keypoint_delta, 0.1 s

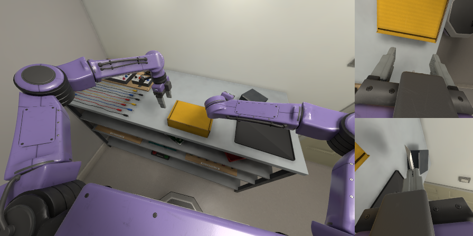R 260 453 451, 55 50 67, 31 -87 39, 0. L -60 473 472, 16 98 -6, -34 0 -94, 70. Base. Head 13 53. Camera 1476, 0 80 60, 100 0 0

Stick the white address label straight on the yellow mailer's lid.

R453498462478496518473504516 L500500500 B500500500 E499499
